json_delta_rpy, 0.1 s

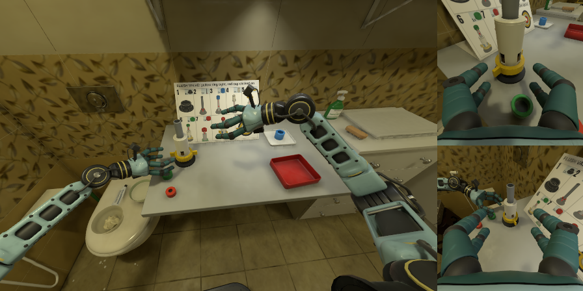R 530 -109 1061, 48 78 -41, 85 -52 0, 74, tips 19 -46 131, 19 45 131, -19 46 131, -19 -46 131. L 577 114 893, 52 -78 -33, -83 -55 0, 72, tips 19 44 132, 19 -44 131, -19 -43 131, -19 43 131. Base. Head -11 41. Camera 135 -16 1322, 73 -15 -66, -20 -98 0

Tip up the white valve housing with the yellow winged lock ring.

{"right": {"grip": 0.67}, "left": {"position": {"x": 6.6, "y": -9.9, "z": -1.5}, "rotation": {"roll": 0.2, "pitch": 0.2, "yaw": 0.0}, "grip": 0.89}}
